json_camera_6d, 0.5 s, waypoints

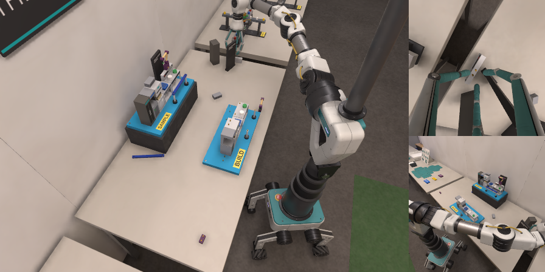R 189 -534 1660, -2 73 68, -32 64 -69, 37, tips 0 -25 199, 21 12 200, -22 13 200. Base. Camera 1084, -3 -60 -80
{"arm": {"position": [0.189, -0.534, 1.660], "rotation": [0.947, 0.234, -0.222, -0.322, 0.643, -0.695], "gripper": 0.037, "thumb": [0.000, -0.025, 0.199], "index": [0.021, 0.012, 0.200], "middle": [-0.022, 0.013, 0.200]}, "base": [0.000, 0.000, 0.000]}

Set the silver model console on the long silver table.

{"arm": {"position": [0.193, -0.497, 1.700], "rotation": [0.947, 0.236, -0.219, -0.321, 0.645, -0.693], "gripper": 0.037, "thumb": [0.000, -0.025, 0.199], "index": [0.022, 0.012, 0.200], "middle": [-0.022, 0.012, 0.200]}, "base": [0.000, 0.000, 0.000]}
